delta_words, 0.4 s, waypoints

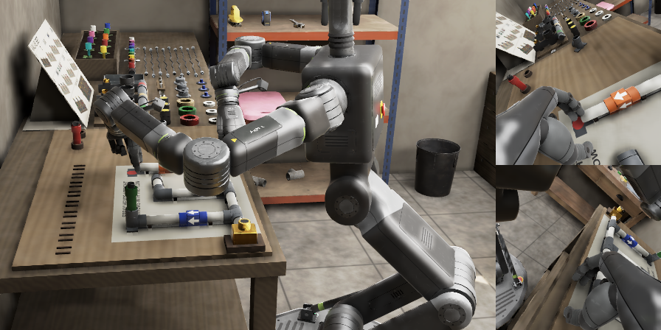R -10 673 1685, 3 100 0, 19 0 -98, 42, tips 15 18 124, 24 75 125, 6 75 125, -10 40 66, -21 39 60. L -267 660 1590, 18 98 5, 21 1 -98, 42, tips 15 -18 124, 24 -75 125, 6 -75 126, -10 -40 66, -21 -39 60. Base. Camera 1571, 1 38 92, 100 -2 0

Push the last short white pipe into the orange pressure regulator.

R up 1 near 1 open 1t500500500i500500500m500500500r500500500l500500500 L tipaway 0 close 1t500501500i499501500m500499500r500500500l500500500 B500500500
